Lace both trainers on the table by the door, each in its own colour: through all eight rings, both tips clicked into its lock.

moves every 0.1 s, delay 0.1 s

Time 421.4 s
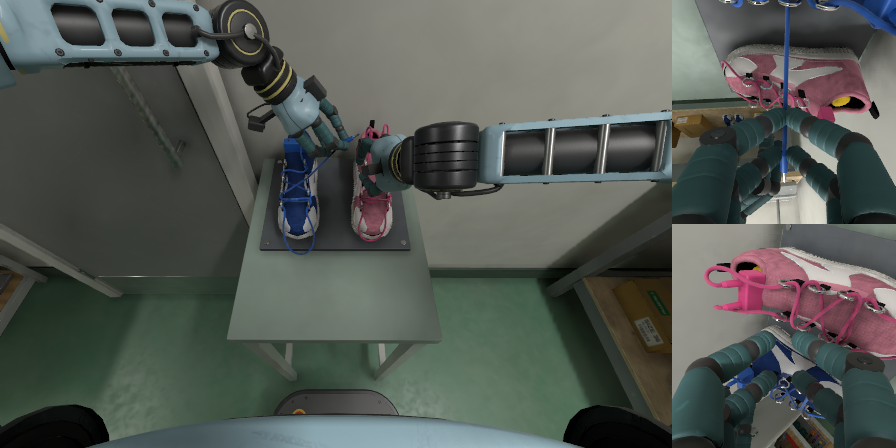C556 R522592346473570566519571432012t519486631i519514631m481514631r481486631e606535284 L505582351556582509497490600000t519507630i519496631m481491632r481510632e422518289 E500555

L523462496501497497500
L508466496501496500500
L483475497501494505500
R499501498 L459484497500493509500
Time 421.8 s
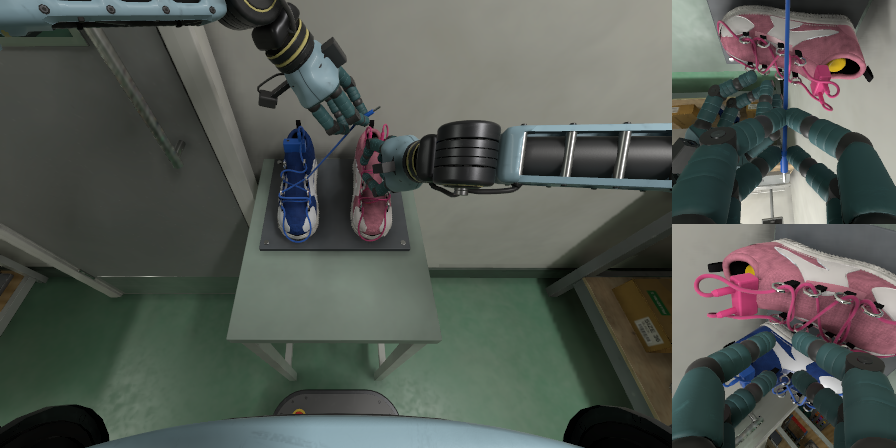C556 R523593346466570563516570431012t519486631i519514631m481514631r481486631e611537280 L510568351555582513492489599000t519507630i519496631m481491632r481510632e424511286 E500555

L444493498500493511500
L438499498499493513500
L436503498499493514500e481506494
L437507498499493514500e479514498
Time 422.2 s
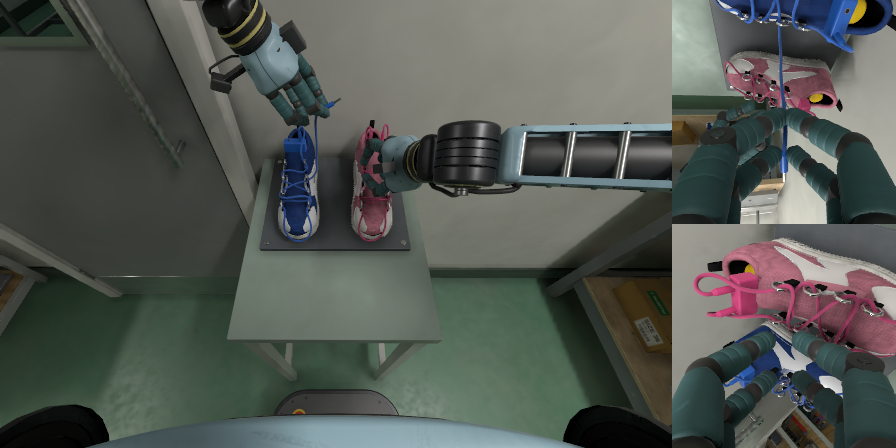C556 R523593346466570563516570431012t519486631i519514631m481514631r481486631e611537281 L493566351544588517486488598000t519507630i519496631m481491632r481510632e419508281 E500555

L438514499499494513500e478520501
L440522500498494512500e480522503
L443530501498493511500e482525505
R494501499500500501500 L447536502498493509500e485526506
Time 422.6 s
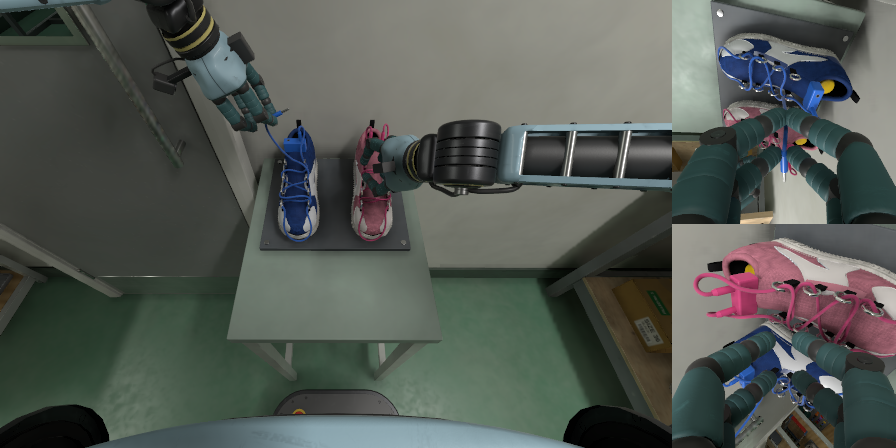C556 R523593346466570563516570431012t519486631i519514631m481514631r481486631e611537281 L469572352528594519479487597000t519507630i519496631m481491632r481510632e407513277 E500555

R483500501499499503500 L452539503500494508500e486528507
R469499504498498506500 L464541505502497506500e490528509
R457498506496497509500 L481542507506500503500
R450498507496496510500 L498541509509502500500
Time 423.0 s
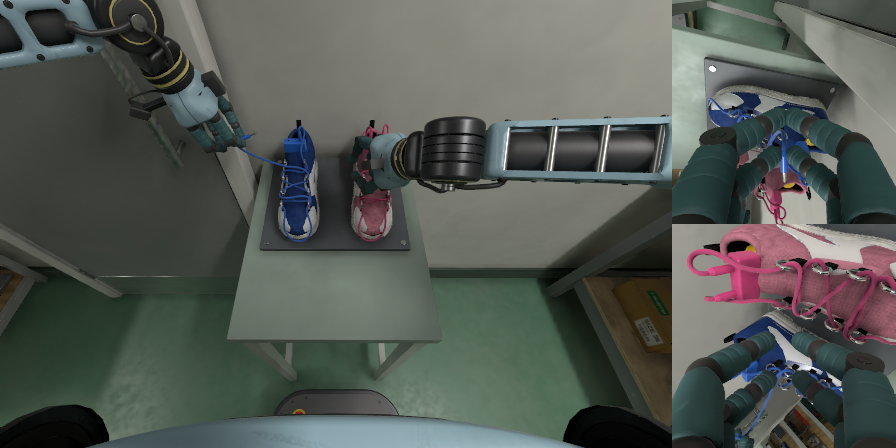C556 R514592348461569561513569429012t519486631i519514631m481514631r481486631e606538285 L456586354521595522476483596000t519507630i519496631m481491632r481509632e400522277 E500555

R447497507496496511500e464506525 L509539511511503498500
R446497506496495512500e461507524 L514537510511505497500e506525517
R445496507496495512500 L515535510512507497500e505527516
R447498507496495512500 L514530509513509496500
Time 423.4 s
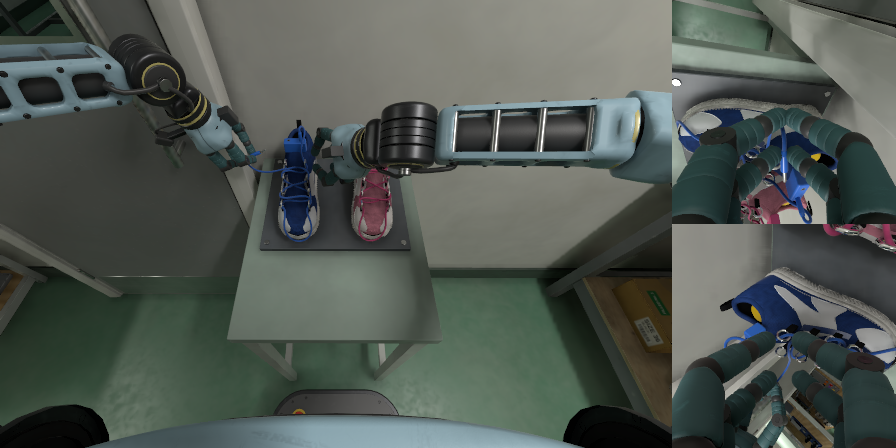C556 R495591351449567554508567426012t519486631i519514631m481514631r481486631e594539293 L459599359525591532480472594000t519507630i519496631m481491632r481509632e400528279 E500555

R450502507496496513500 L512523508515512496500
R461508506495496513500 L511516506516515497500
R476515504495495513500 L509511505516517497500
R490518503496495512500 L509509504515516497500
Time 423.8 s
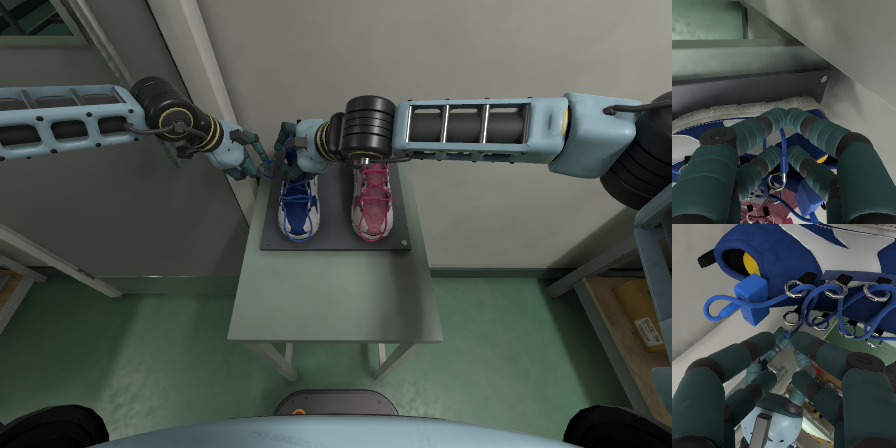C556 R480593354437562547503563422012t519486631i519514631m481514631r481486631e586545297 L464606362535583543494456590000t519507630i519496631m481491632r481509632e398534279 E500555

R498519501497496510500 L507507503513514498500
R500514500498498507500 L505505501510510498500
R501509498
L502501498
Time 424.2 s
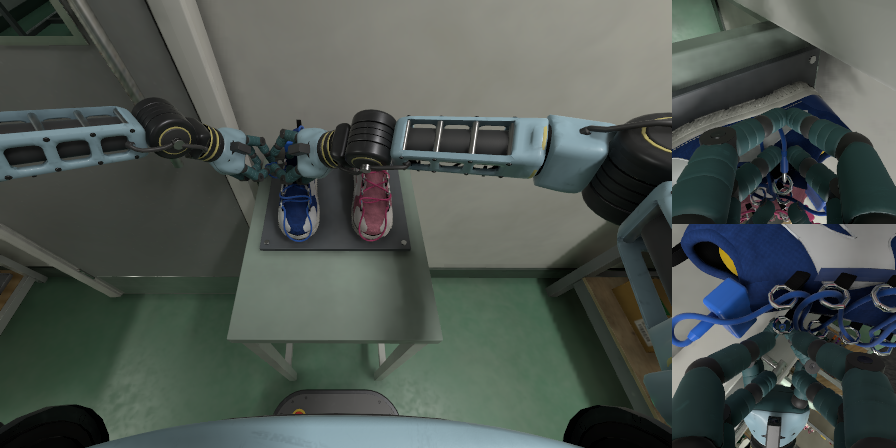C556 R479597355430557543499560420012t519486631i519514631m481514631r481486631e586550297 L465607364543577548505445584000t519507630i519496631m481491632r481509632e396538278 E500555

hold
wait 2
R500501496
R500501497
hold
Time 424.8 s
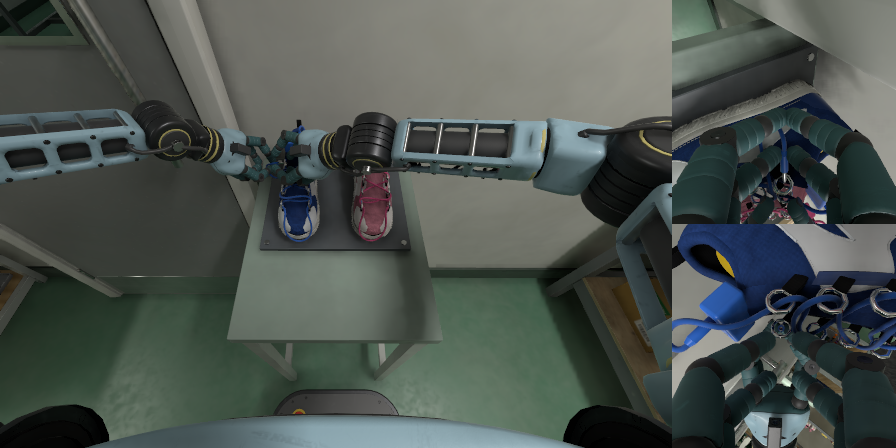C556 R479597356430556543499560420012t519486631i519514631m481514631r481486631e586550297 L465608364544576548505445583000t519507630i519496631m481491632r481509632e396538278 E500555

R501501497
hold
R501501496
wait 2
R501502496 L501501497500501499500
L502500497500502498500
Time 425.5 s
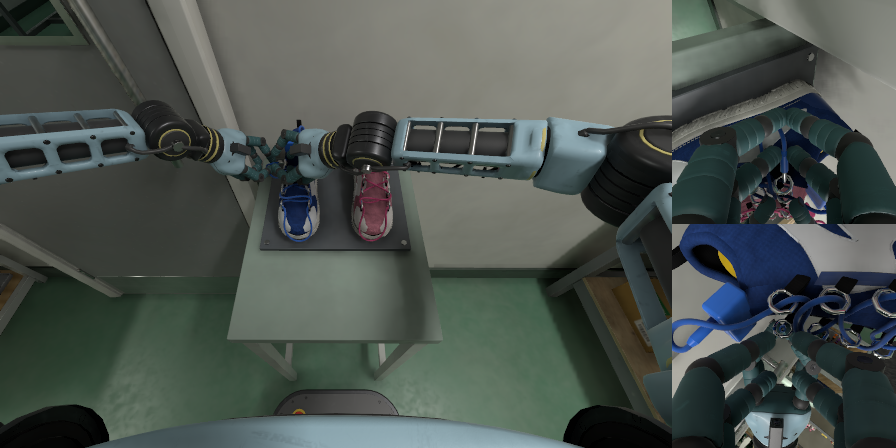C556 R479597356430556543499561420012t519486631i519514631m481514631r481486631e586550297 L465607364544576548505445583000t519507630i519496631m481491632r481509632e396538278 E500555

R501503497 L504500496
R500503497 L507498495
R500503497 L509497494
R501503497 L510497494
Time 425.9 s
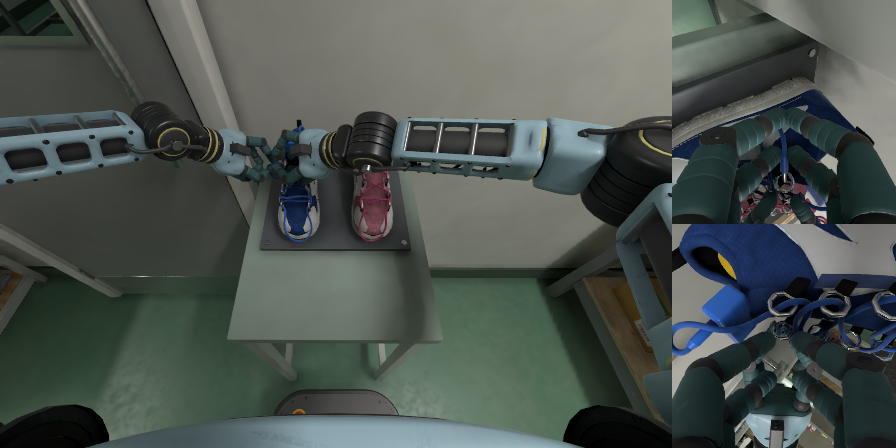C556 R479598356430556543499560420012t519486631i519514631m481514631r481486631e586550297 L467607364546575547505445583000t519507630i519496631m481491632r481509632e396538278 E500555

R501504498 L510497494
L510497495
R501503497 L508498495
R501503497 L507498496
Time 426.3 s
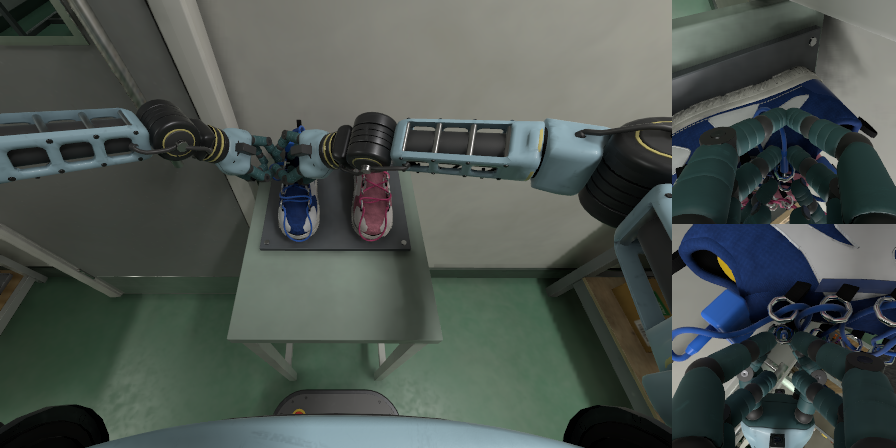C556 R479599357430556543499561420012t519486631i519514631m481514631r481486631e586551297 L470606363546575547505445583000t519507630i519496631m481491632r481509632e397537279 E500555

hold
hold
hold
L501501497
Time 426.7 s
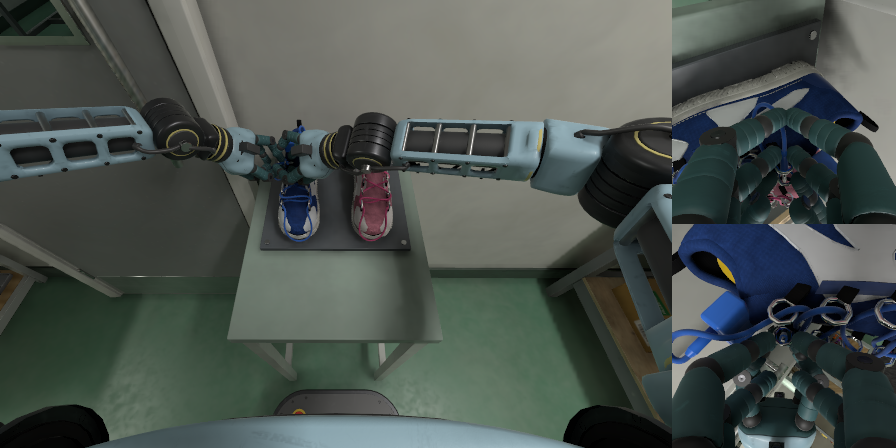C556 R480599357430556543499560420012t519486631i519514631m481514631r481486631e586551297 L471605362546575547505445583000t519507630i519496631m481491632r481509632e397537280 E500555

hold
L501501497500501500500
R500501496500499500500 L501502498500504496500
R499500496499499499500 L501503499500506493500
L501502500500504493500
L501501499
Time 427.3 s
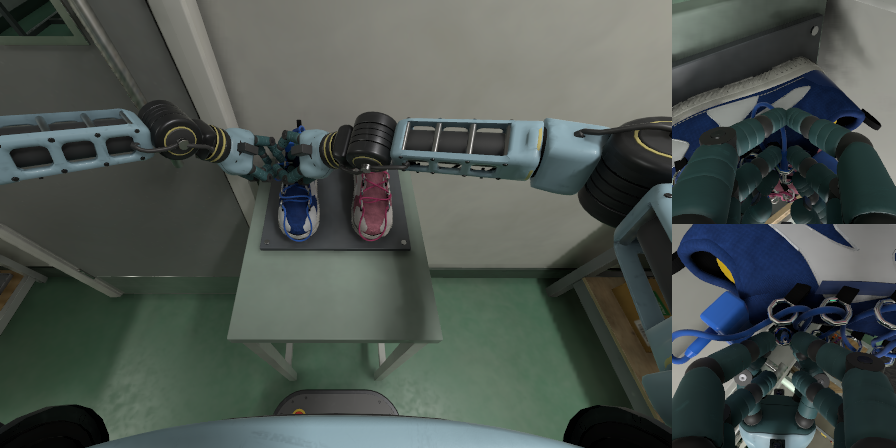C556 R479599357430557542500560420012t519486631i519514631m481514631r481486631e585550297 L471606363552573544506445583000t519507630i519496631m481491632r481509632e396541279 E500555

R500501495i500501500
hold
hold
hold
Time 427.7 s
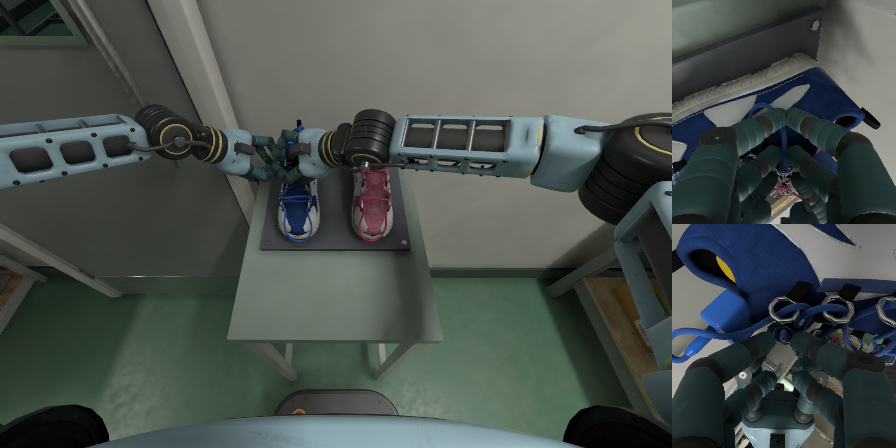C556 R479599357430557542501560420012t519486631i519514631m481514631r481486631e585550297 L471606363554572544505445583000t519507630i519496631m481491632r481509632e396541279 E500555

L501499497
hold
hold
L501500497
hold
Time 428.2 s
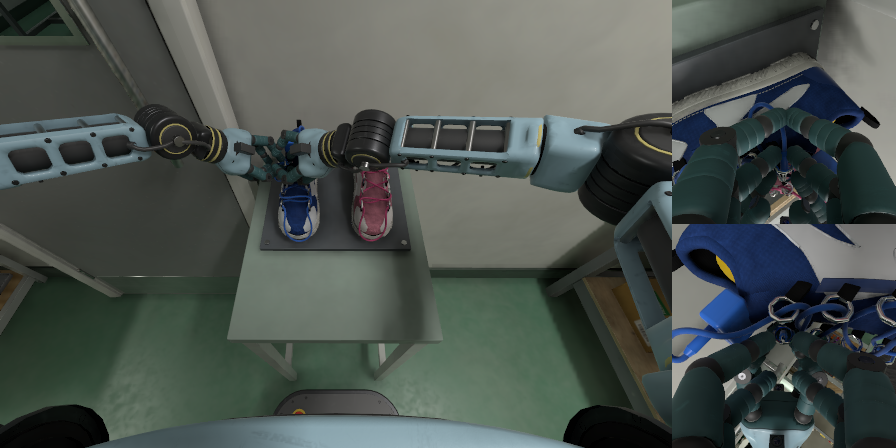C556 R479599357430557542501560420012t519486631i519515631m481514631r481486631e585550297 L471606363554572544505445583000t519507630i519496631m481491632r481509632e396541278 E500555

Ri500499500
Rt500505500i500495500m500496500r500504500
hold
R500501496500499500500t500506500i500495500m500496500r500504500
Rt500506500i500495500m500496500r500504500
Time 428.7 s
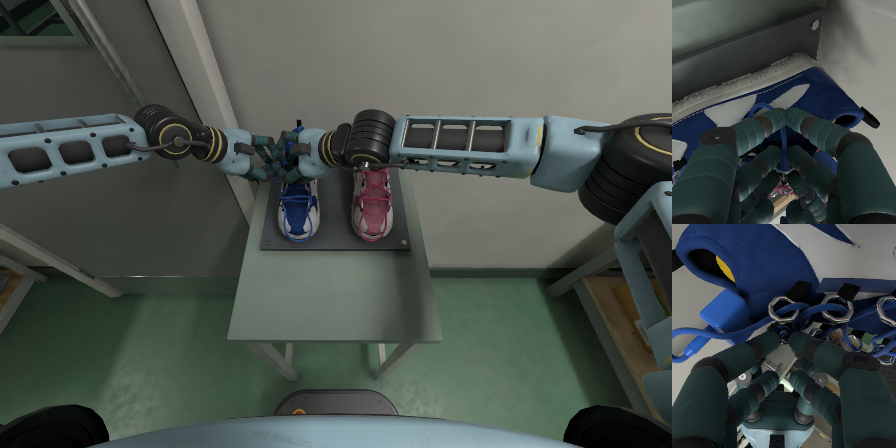C556 R479599357430557542501560420005t519490631i519511631m481512631r481489631e585550297 L471606363554572544505445583000t519507630i519496631m481491632r481510632e396541278 E500555

Rt500506500i500495500m500496500r500504500
Rt500500499i500499499m500496500r500504500
Rt500499499i500500499m500496500r500504500
Rm500496500r500504500
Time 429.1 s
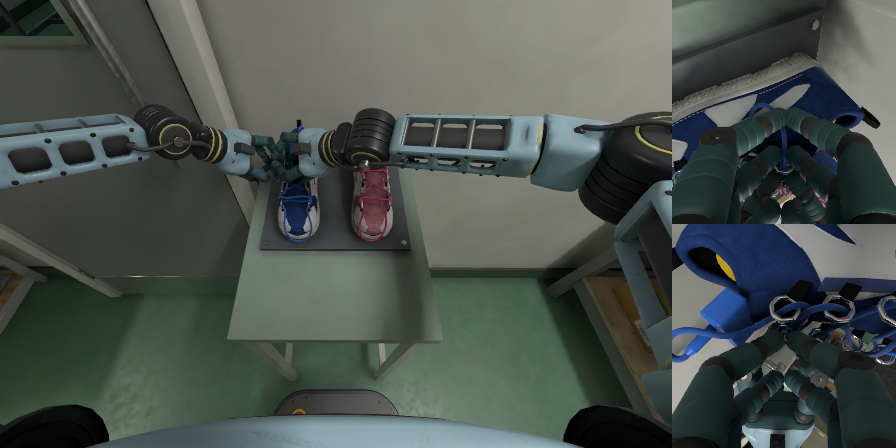C556 R479598357429557542501560420001t519492631i519510631m481507631r481493631e585549297 L471606363554572544505445583000t519507630i519496631m481491632r481509632e396541278 E500555

Rm500495500r500505500
Rm500494500r500506500
Rm500493499r500507499
Rt500503499i500495499m500493497r500507497
Rt500504499i500494498m500492496r500508496
Rt500504499
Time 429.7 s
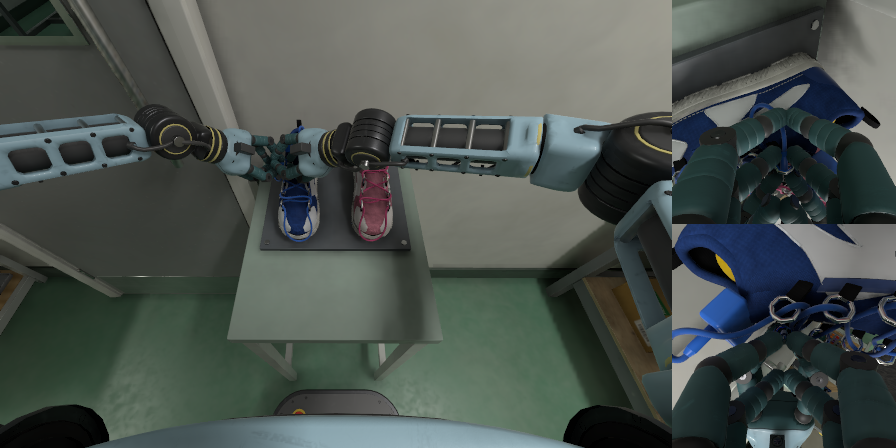C556 R479598357429557542501560420000t519492631i519509631m481506633r481494633e585549297 L471606363554572544505445583000t519507630i519496631m481491632r481509632e396541278 E500555

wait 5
Lt500495498i500508496m500511495r500489495
Lt500500499i500500498m500504497r500496497
Lt500506500i500492500m500497499r500503499
Lt500508500i500490500m500494499r500505499
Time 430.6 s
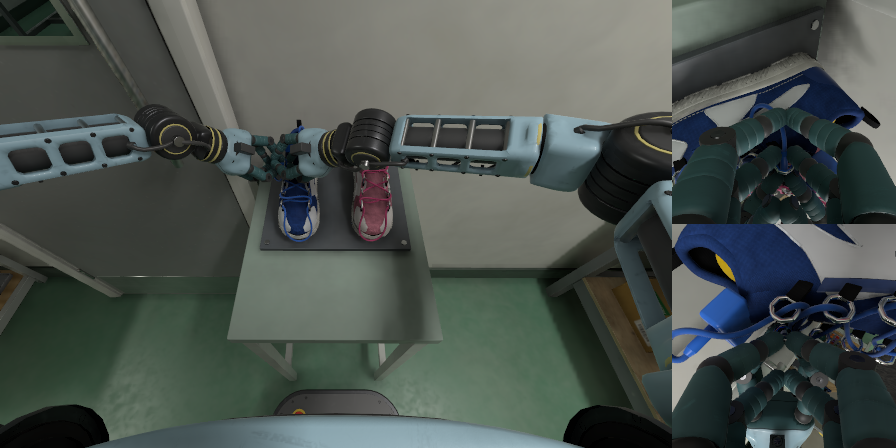C556 R479598357429557542501560420000t519493631i519509631m481506632r481494632e585549297 L471606363554572544505445583000t519508630i519495631m481490631r481510632e396541278 E500555

Lt500506501m500494500r500505500
Lr500504500
Lr500502500
hold
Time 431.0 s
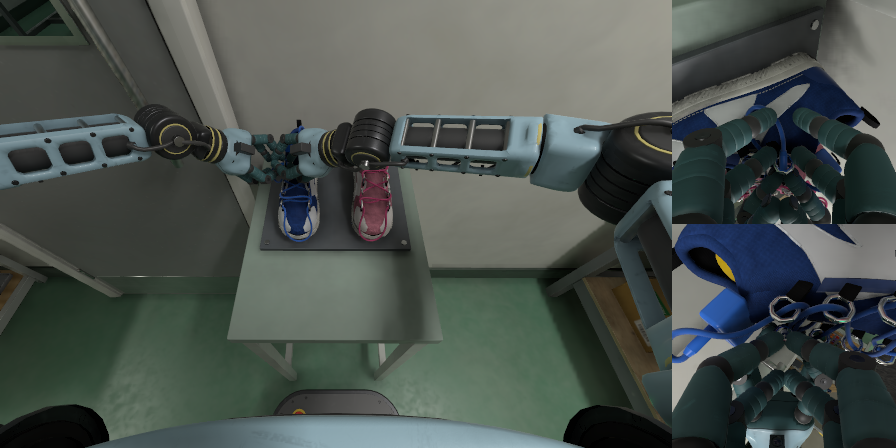C556 R479599357429557542501560420000t519493631i519509631m481506632r481494632e585549297 L471606363554572544505445583013t519515631i519486631m481486631r481515631e396541278 E500555

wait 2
L500500497m500498501
L497499496
R502501495 L492497496501501500500
R504499494 L488496495
R507497493e500495501 L485494494503502498500m500501500
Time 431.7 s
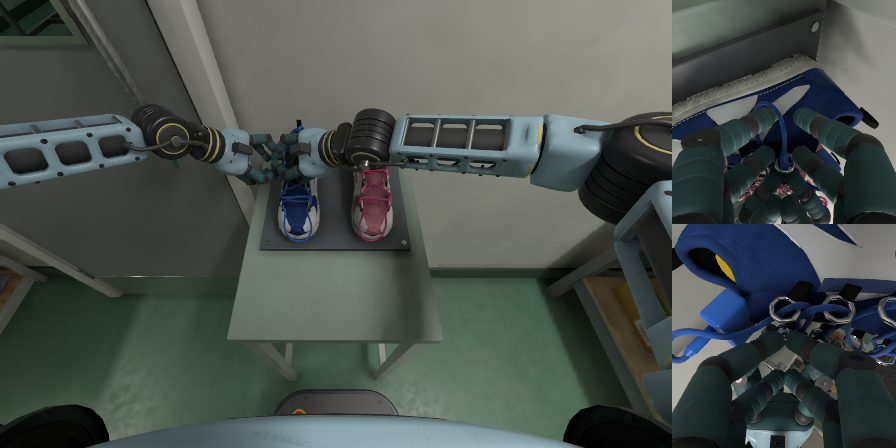C556 R479598357429557542501560420000t519493631i519509631m481506632r481494632e585549297 L469605362554571544506444583013t519515631i519485631m481484632r481515631e394542276 E500555

R511495492499500500500e504495499 L483491493506504494500
R515492490497501500500e507495498 L484488492509507491500
R518489489494504501500e511496496 L485488492511509489500
R521486488490507503500e512492495 L490488492513509489500
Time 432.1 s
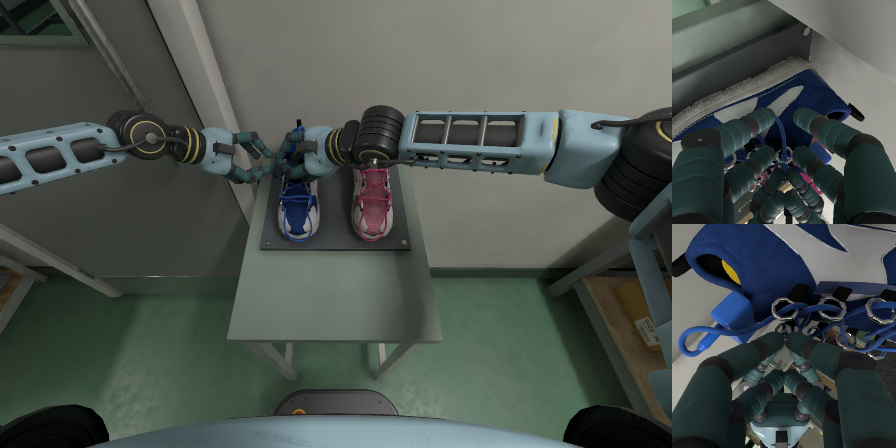C556 R483596355430558541500558419000t519493631i519509631m481506632r481494632e590546296 L464602361562564546506438578013t519515631i519485631m481485631r481515631e388547269 E500555

R523484488487509504500e513492494 L497490490513510488500
R523482489484510504500e514494493 L504491489513510488500
R522481490483510505500e512497494 L510492488513510488500
R518485492482507507500 L514492487513510488500
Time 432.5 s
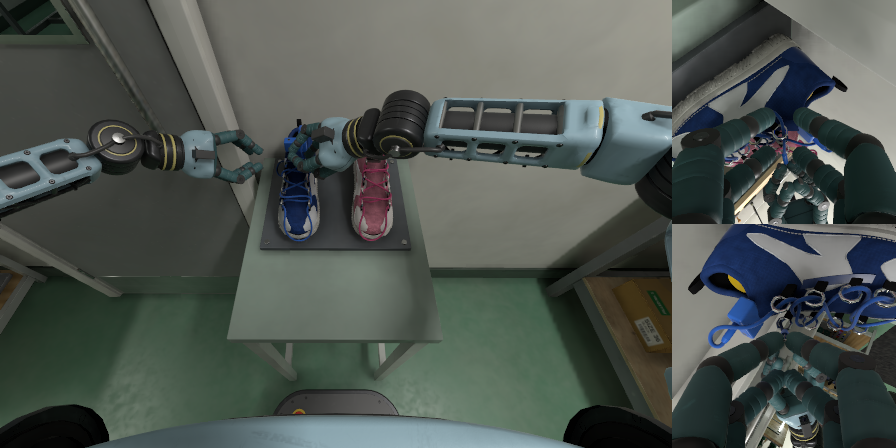C556 R490591353431560540490547412000t519493631i519509631m481506632r481494632e595543293 L462598358574549546505428569013t519515631i519485631m481485631r481515631e385553264 E500555

R510489495482502510500 L516493487513510488500
R503494499483497513500 L516493487513510488500
R498496501484494515500 L516493487514510488500
R496498502484493516500 L517493487514510487500
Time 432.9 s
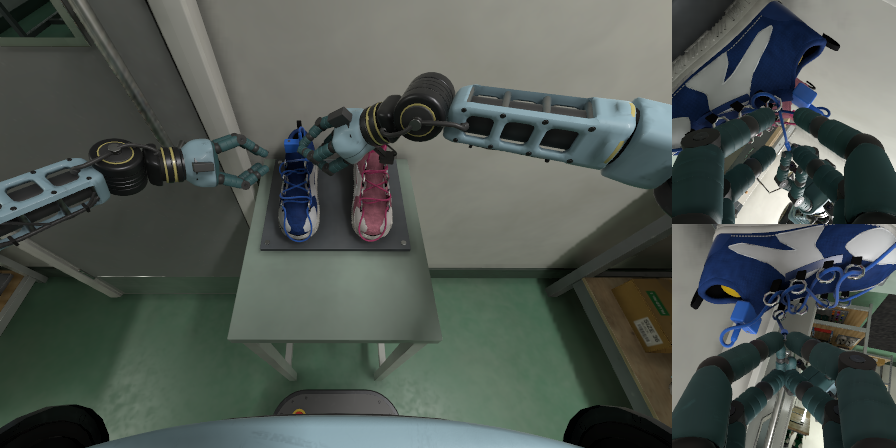C556 R494587352426561530482525405000t519493631i519509631m481506632r481494632e599545291 L467596354585531543502418557013t519515631i519485631m481485631r481515631e385560262 E500555

R494499502485493516500 L517493487513510487500
R493499502485493516500 L516493487513510487500
R493499503485493516500 L516493487513509488500
R494499502487493516500 L515494487512509489500
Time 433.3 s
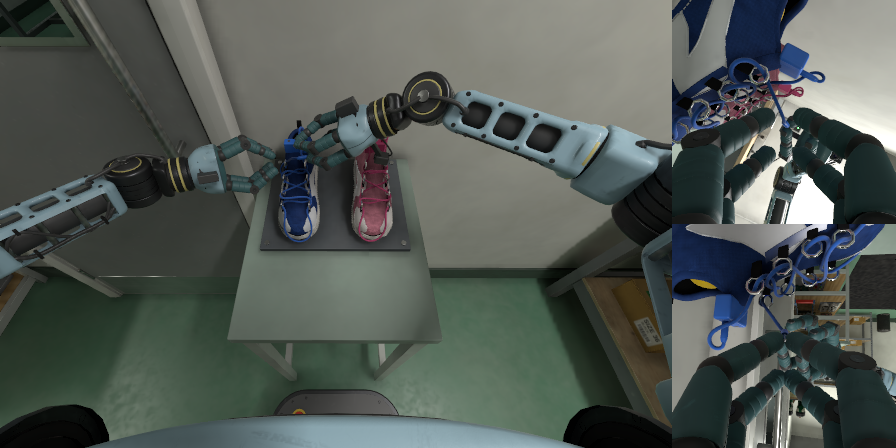C556 R491586353413548510489501401000t519493631i519509631m481506632r481494632e595559292 L474592350594509534494409541013t519515631i519485631m481485631r481515631e388570262 E500555

R495500501489494514500 L513495489511507490500
R496500500492496510500 L511496492508506492500
L510498497
L509499500
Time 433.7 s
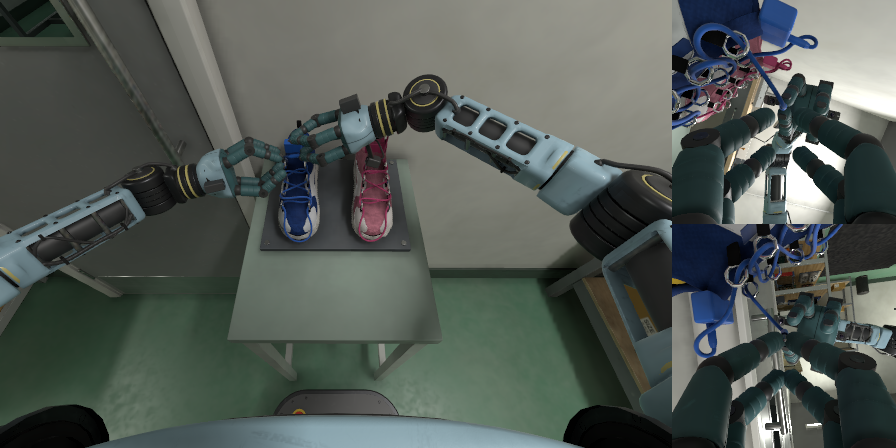C556 R489585354406535499496488401000t519493631i519509631m481506632r481494632e591565293 L478590347596496527487406532013t519515631i519485631m481485631r481515631e390574262 E500555

L508500502
L507500502
R501500498500500500500 L507500501
L505500500
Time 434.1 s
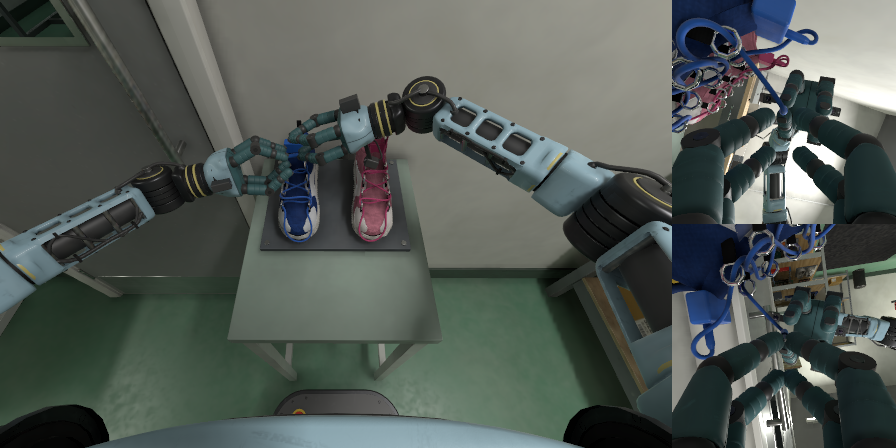C556 R489585354406534498497486401000t519493631i519509631m481506632r481494632e590566293 L481590348596494526486406531013t519515631i519485631m481485631r481515631e392576265 E500555

hold
hold
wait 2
L500501499500500501500t500495500i500505500m500506500r500495500
L500501499500500502500
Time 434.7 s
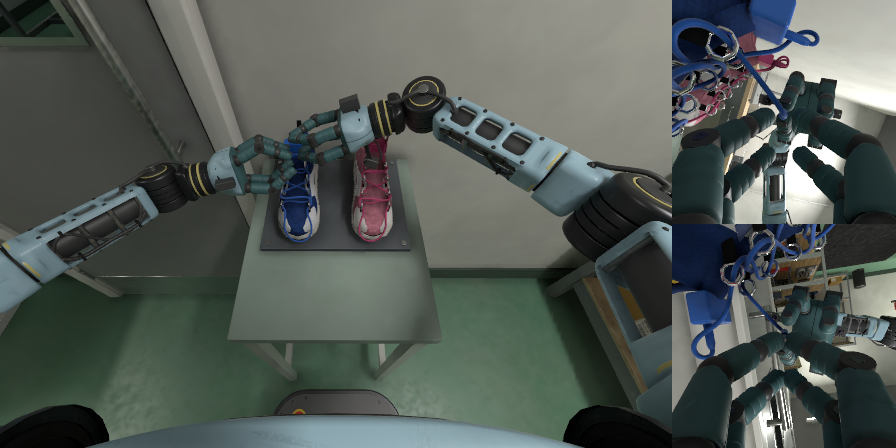C556 R489585354406534498497486401000t519493631i519509631m481506632r481494632e590566293 L482590348596494526486406531012t519514631i519486631m481486631r481515631e392576265 E500555

Lt500495500m500506500r500495500
Lt500495500i500505500m500506500r500495500
Lt500495500i500505500m500506500r500495500
Lt500499500i500500499m500506500r500495500
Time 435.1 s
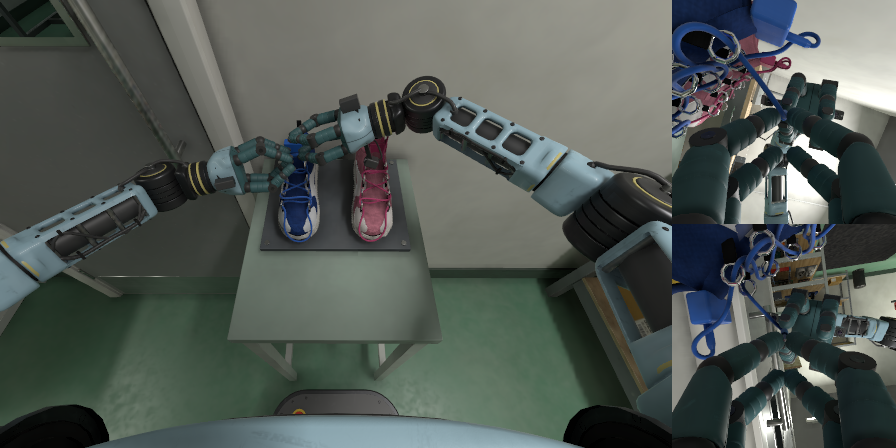C556 R489585354406534498497486401000t519493631i519509631m481506632r481494632e590566293 L481590348597496526488406531003t519509632i519490632m481493632r481509631e392575265 E500555

Lt500500499i500500499m500506499r500494499
Lm500506499r500494499
Lr500493499
Ri500496499m500494498r500506498 Lr500493499
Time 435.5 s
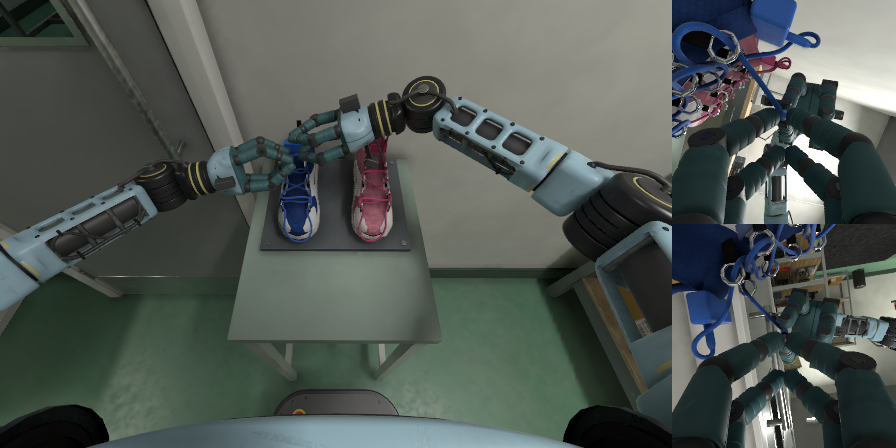C556 R489585354406534498497486401000t519493631i519509631m481506632r481494632e590566293 L481590348597496526488406531004t519509631i519489631m481495633r481507632e392575265 E500555

Rt500501499i500499499m500498499r500502499 Lt500496498i500505498m500508496r500493496
Rt500499500i500501500m500501500r500499500 Lt500493497i500510496m500514493r500488493
Rt500496500i500503500m500503500r500497500 Lt500493497i500510496r500488493
Rt500495500i500505500m500505500r500495500
Rt500493500i500507500m500508499r500492499
